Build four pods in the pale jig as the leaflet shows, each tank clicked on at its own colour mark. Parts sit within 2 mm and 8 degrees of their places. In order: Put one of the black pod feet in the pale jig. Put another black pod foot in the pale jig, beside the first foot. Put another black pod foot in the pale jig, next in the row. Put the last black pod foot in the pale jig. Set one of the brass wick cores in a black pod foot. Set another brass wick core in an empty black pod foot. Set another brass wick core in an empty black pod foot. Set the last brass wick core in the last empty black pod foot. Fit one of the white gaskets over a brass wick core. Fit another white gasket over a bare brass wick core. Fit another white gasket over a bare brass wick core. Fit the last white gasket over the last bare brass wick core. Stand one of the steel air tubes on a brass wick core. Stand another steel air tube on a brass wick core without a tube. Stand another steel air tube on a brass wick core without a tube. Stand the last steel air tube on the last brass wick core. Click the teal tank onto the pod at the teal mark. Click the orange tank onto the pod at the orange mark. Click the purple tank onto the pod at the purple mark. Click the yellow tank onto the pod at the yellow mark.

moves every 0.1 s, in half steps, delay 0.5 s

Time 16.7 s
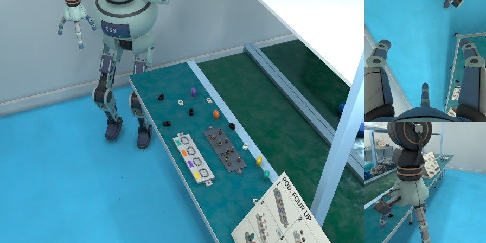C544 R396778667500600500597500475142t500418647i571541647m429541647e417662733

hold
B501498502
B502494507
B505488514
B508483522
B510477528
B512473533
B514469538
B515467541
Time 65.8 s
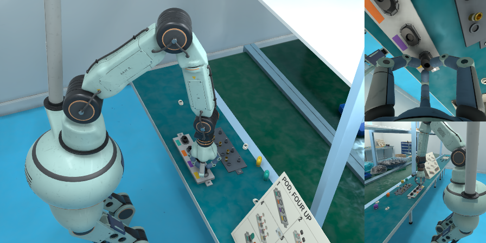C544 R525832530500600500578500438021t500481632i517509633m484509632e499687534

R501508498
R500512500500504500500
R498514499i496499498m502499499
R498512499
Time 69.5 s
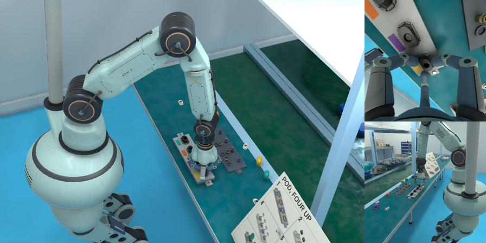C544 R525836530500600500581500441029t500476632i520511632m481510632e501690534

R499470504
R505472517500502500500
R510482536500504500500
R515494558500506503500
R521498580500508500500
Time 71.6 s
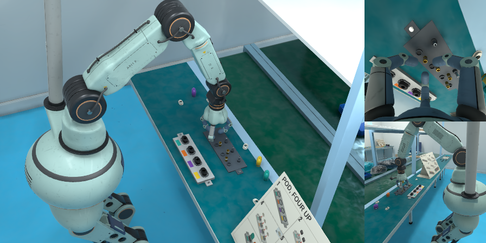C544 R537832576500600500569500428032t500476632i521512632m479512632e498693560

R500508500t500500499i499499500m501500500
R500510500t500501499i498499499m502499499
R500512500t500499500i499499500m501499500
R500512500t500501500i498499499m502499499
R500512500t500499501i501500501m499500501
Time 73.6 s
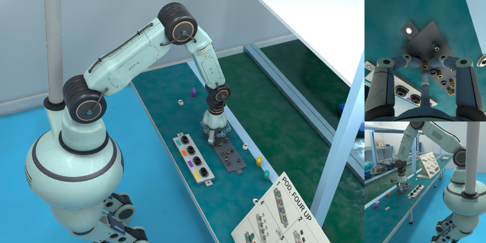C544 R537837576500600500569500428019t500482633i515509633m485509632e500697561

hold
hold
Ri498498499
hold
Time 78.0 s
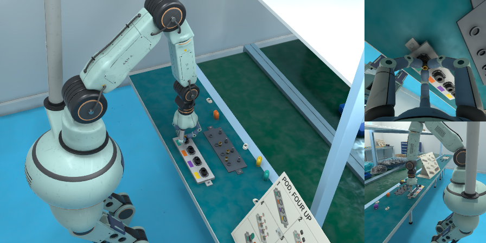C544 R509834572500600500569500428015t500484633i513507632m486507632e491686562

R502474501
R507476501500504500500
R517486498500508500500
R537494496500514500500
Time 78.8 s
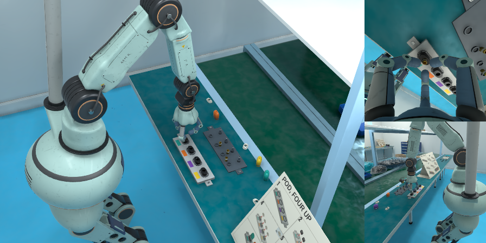C544 R509829572500600500569500427021t500481632i516509633m484509632e488682560

R584502490500536500500
R574506490498532499500
R557514492498526499500
R541516497500518500500
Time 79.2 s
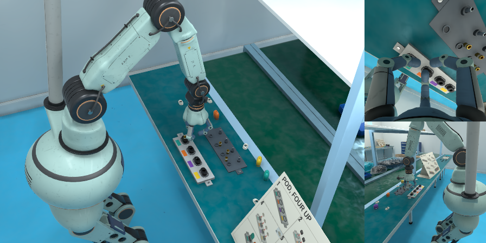C544 R520828571500600500556500417021t500481632i516509633m484509632e491684558

R521514499501510498500
R508510499
hold
hold
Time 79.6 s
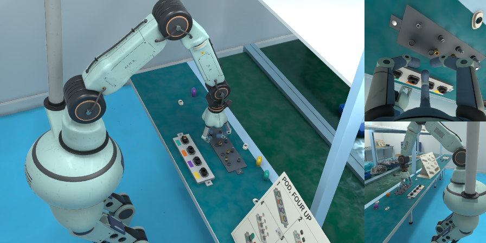C544 R538829568499600500533500406021t500481632i516509633m484509632e497690555

R500500500
hold
hold
R500500497
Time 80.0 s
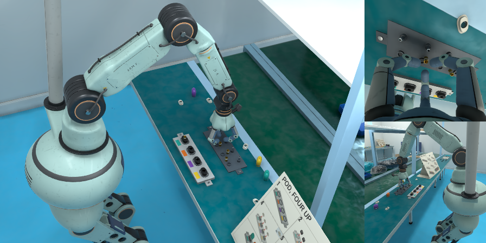C544 R544832568500600500524501403021t500481632i516509633m484509632e501694555

R500504497
R500512497
R500518497
R501520498
R500518500
R500514500
R500508500
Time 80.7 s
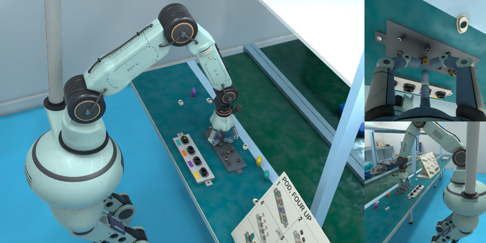C544 R544832567500600500524500403021t500481632i516509633m484509632e501694555

R500504500
hold
hold
Rt500505500i495498500m504498500
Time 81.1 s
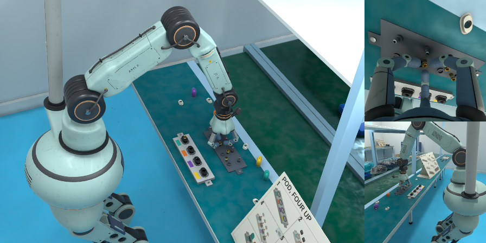C544 R544836567500600500524500403021t500481632i516509633m484509632e503697555

hold
Rt500505500i495497500m504498500
Rt500504500i495497500m504498500
Rt500504500i495497500m504498500
Rt500504500i495497500m504498500
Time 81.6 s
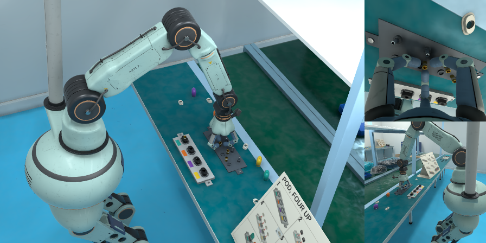C544 R544837567500600500524500403021t500481632i516509633m484509632e503698555

Rt500500499i498499498m502499498
Rt500500498
Ri498499497
hold
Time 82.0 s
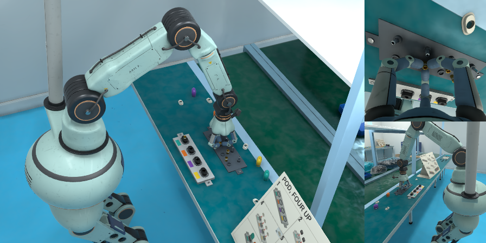C544 R544837567500600500524500403010t500487632i511506633m488507633e503698555

hold
R500488500
R497476500
R490466497500504500500
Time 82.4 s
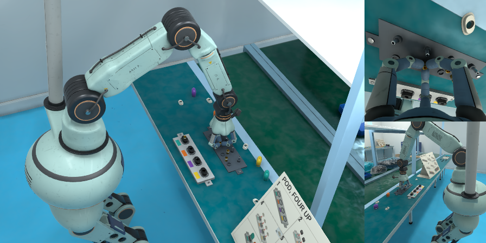C544 R544837567500600500524500403008t500488633i509506633m489506633e503698555

R479462494499508502500
R457470487499514502500
R435480479500522500500
R417490473500528500500
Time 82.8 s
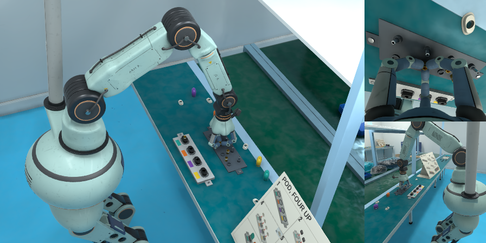C544 R544837567500600500524500403008t500488632i509505632m489506632e503697555

R408498471500532500500
R419504474499530502500
R435506479499522502500
R459508488499514502500
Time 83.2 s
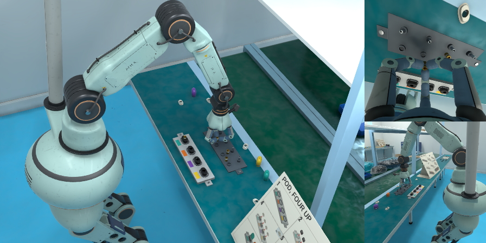C544 R538829566500600500518500402008t500488632i509505632m489506632e498690554

R479508494500508500500
hold
R498502499
hold
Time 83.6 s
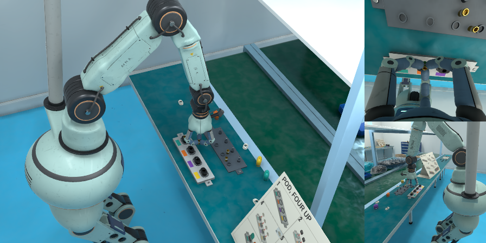C544 R521828560501600500496500400008t500488632i509505632m489506632e492683552

hold
R501502498
R501506498
R501510498
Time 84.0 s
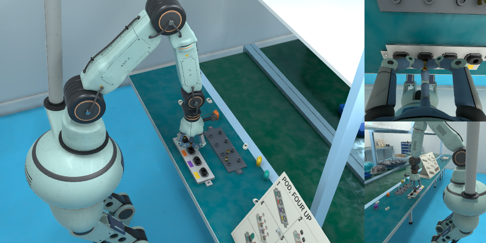C544 R515830558501600500489500401008t500488632i509505632m489506632e492683552

R501512498
R500514500
R500514500
R500512500
R500508500
R500504500
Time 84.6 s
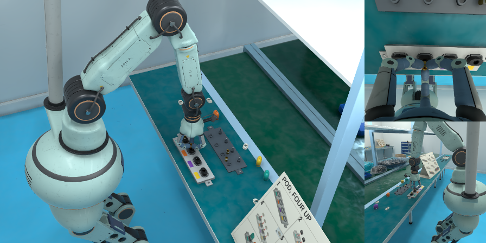C544 R515831558500600500489500401008t500488632i509505632m489506632e493684552

Ri499499500m502498499
hold
hold
Rt500501500i500499500m501499500
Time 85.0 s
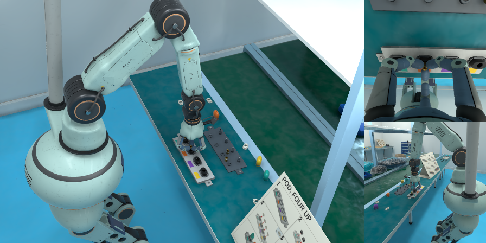C544 R515834558500600500489500401008t500488632i509505632m489506632e495686553

Rt500501500i499500500m500501500
Rt500498500i502501500m498502500
Rt500495500i504502500m496503500
Rt500495500i505503500m496502500
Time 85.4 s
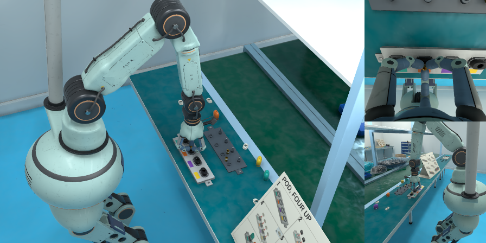C544 R515834558500600500489500401007t500488632i509505632m489506632e495687553

Rt500496500
Rm497501501
Rt500498501i502501501m499500500
R500496500
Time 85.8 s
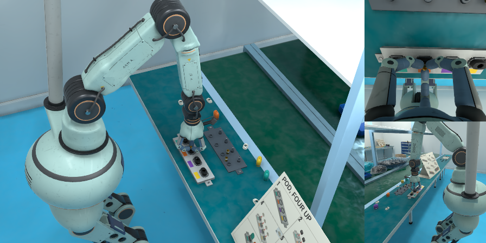C544 R515834558500600500489500401008t500487632i509505632m488506632e495687553

R500488500
R500480500i502501500m500501500
R500474500
R503476500500502500500i501501500
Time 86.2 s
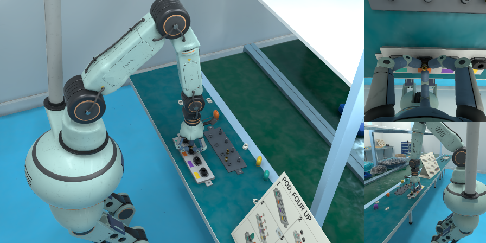C544 R515834558500600500489500401018t500483631i513508631m484508632e495687553

R507486498500506500500
R517492495500512500500
R526498493500520500500
R536500490500526500500
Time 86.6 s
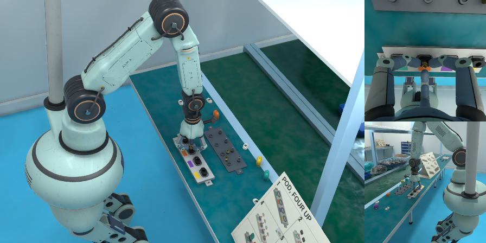C544 R515832558500600500489500401020t500481632i515508632m484508632e493685552

R543500488500530500500
R545500485500534500500
R547500486500536500500
R547500486500536500500
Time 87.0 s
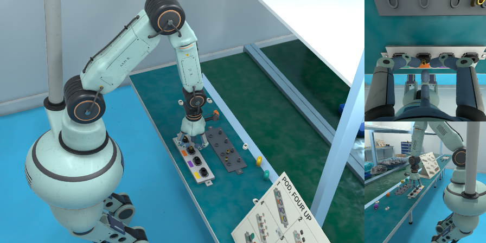C544 R517828557501600500485500401021t500481632i516509632m484509632e491682551

R548500484500536500500
R548500484500534500500
R548500484500536500500
R545500487500536500500
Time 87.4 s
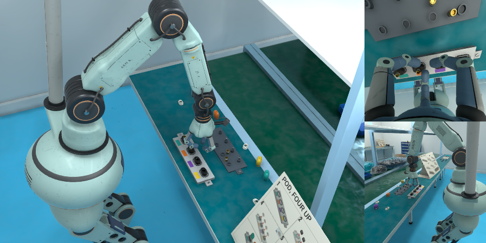C544 R525828555500600500463500407021t500481632i516509632m484509632e494684549

R545504487500534500500
R540508488498528499500
R530514491498524499500
R521516493501516498500
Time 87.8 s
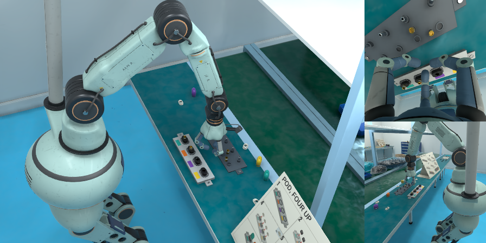C544 R536828551500600500440500420021t500481632i516509632m484509632e498687546

R511514496501508498500
R504508498
R502504501
hold
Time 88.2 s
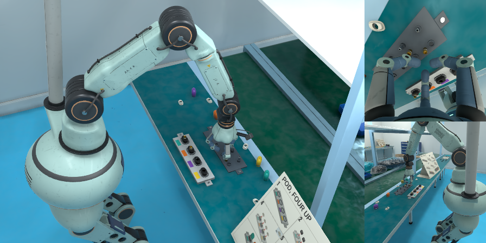C544 R545829549500600500422500437021t500481632i516509632m484509632e501691544

R500500500
hold
hold
hold
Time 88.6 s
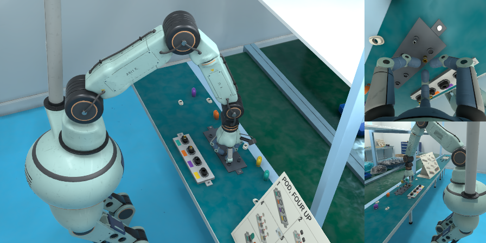C544 R548832547500600500417500444021t500481632i516509632m484509632e503694544

R501504498
R501512498
R501518498
R500520500
R500518500
R500512500
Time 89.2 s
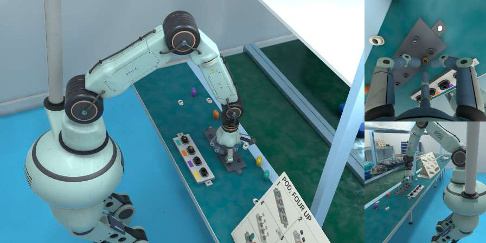C544 R548832548500600500417500444021t500481632i516509632m484509632e503694544

R500508500
hold
hold
hold
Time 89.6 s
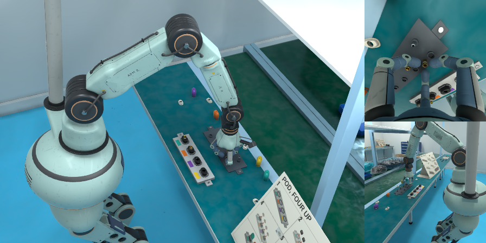C544 R548836547500600500417500444021t500481632i516509632m484509632e505697544

Rt500505500i496498500m504498500
hold
Rt500505500i496498500
Rt500504500i496497500m504498500
Rt500504500i496497500m504498500
Rt500504500i496497500m504498500
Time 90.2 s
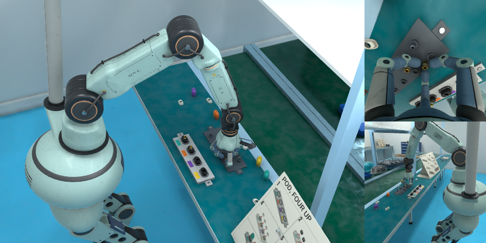C544 R548837547500600500417500444021t500481632i516509632m484509632e506698544

Rt500500499i499500499m501499499
Rt500500499i498499498m502499498
hold
Rt500501499
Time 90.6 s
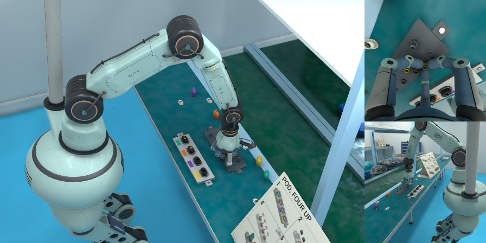C544 R548837547500600500417500444010t500487632i511507632m488507632e506698544

Ri499499499m501499499
hold
hold
R500490500
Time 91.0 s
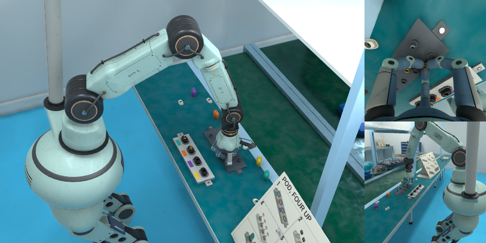C544 R548837547500600500417500444008t500488633i510506633m489506633e506698544

R497478500
R491468498500502500500
R481462498499504502500
R460468496499508502500
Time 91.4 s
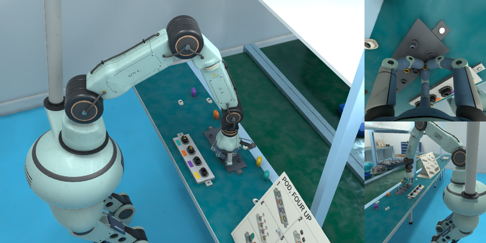C544 R548837547500600500417500444008t500488632i510506632m489506632e506698544

R439478493500512500500
R421490491500514500500
R413496490500516500500
R421502491499514502500
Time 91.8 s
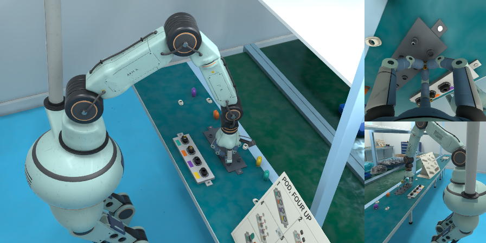C544 R547833547501600500417501444008t500488632i510506632m489506632e504695544

R437506493500512503500
R460508496502508501500
R481508498
R494506498
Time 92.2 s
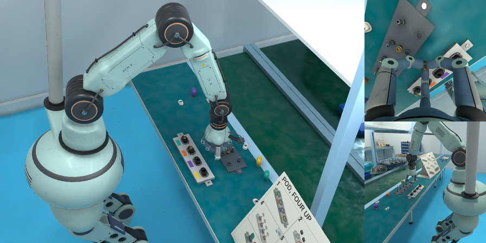C544 R535828546501600500413501451008t500488632i510506632m489506632e498687543

R498502499499500502500
hold
hold
R500502500
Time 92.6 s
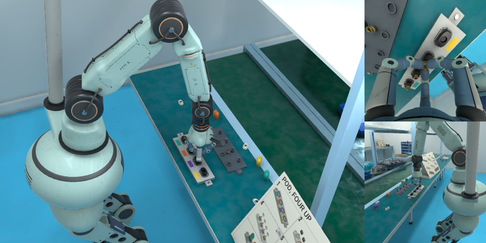C544 R521829545500600500409500459008t500488632i510506632m489506632e494683543

R498504499
R498508499
R498512499
R500514500
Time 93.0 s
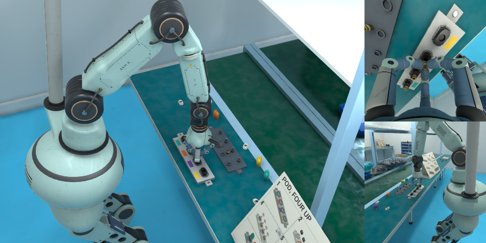C544 R521829544500600500409500460008t500488632i510506632m489506632e495683543

R500514500
R500512500
R500510500
hold
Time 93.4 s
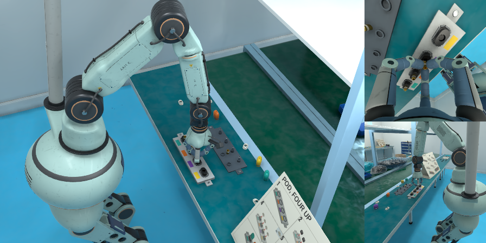C544 R520830544500600500409500459008t500488632i510506632m489506632e495684543

hold
hold
hold
Rm501500500
